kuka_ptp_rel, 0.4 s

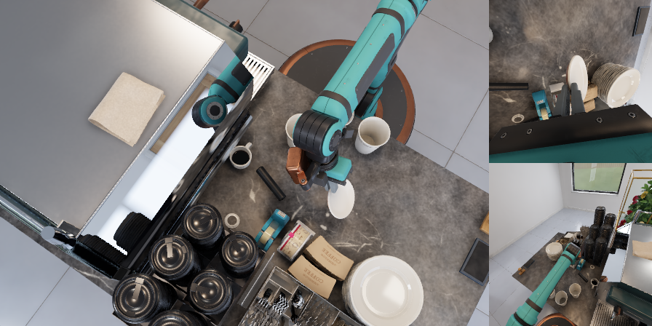R joints 45 -11 99 23 87 -5, 471 -289 188, 33 21 -92, 58 72 37, 5. Camera 719 -562 1360, -29 6 -96, 20 98 0

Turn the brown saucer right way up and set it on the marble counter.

PTP_REL {A1 2.44, A2 -1.17, A3 10.94, A4 14.28, A5 -2.62, A6 -5.04}
GRIP(0.0)
